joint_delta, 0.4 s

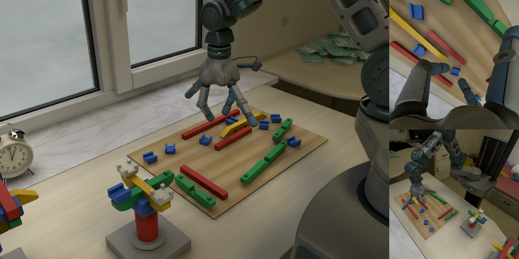R joints 51 -56 35 97 -1 51 -83, 570 -87 102, -4 1 -100, 2 100 1, 35, tips 0 -27 157, 124 0 138, 0 27 158, -124 0 138. Torso joints 590. Base. Camera -33 565 568, 63 -59 -51, -68 -73 1

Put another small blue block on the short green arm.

R504601604394515503389501t500500501i500500501m500499500r500500501 B500500500
